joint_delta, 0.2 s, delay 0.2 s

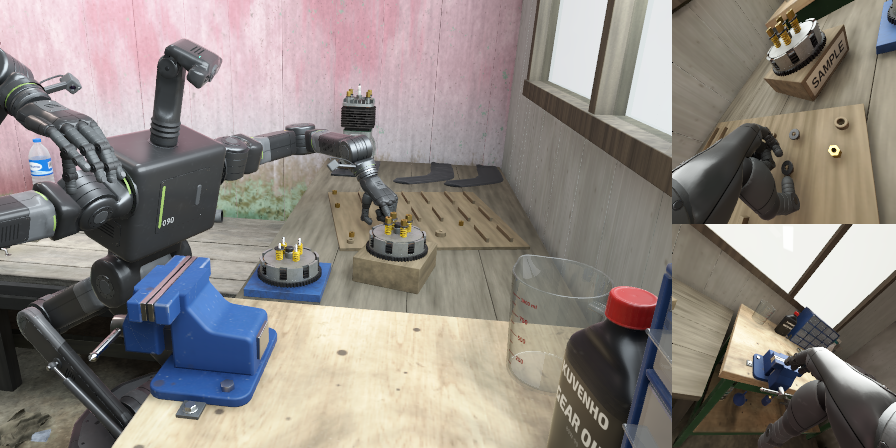R joints 164 90 -76 126 -80 103 -144, 329 -376 303, 35 0 -94, 94 1 35, 96, tips 15 -12 123, 21 106 124, 4 106 125, -13 107 122, -28 104 102. L joints 88 90 -68 121 84 -59 15, 467 365 19, 0 0 -100, -95 31 0, 18, tips 17 -24 106, 17 -70 108, 6 -43 74, -10 -40 66, -21 -39 60. Torso joints 125. Base. Camera 1056 -906 541, -46 82 -34, 87 50 2

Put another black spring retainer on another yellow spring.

L491502495502492513502501t500500500i500500500m500500500r500500500l501500499
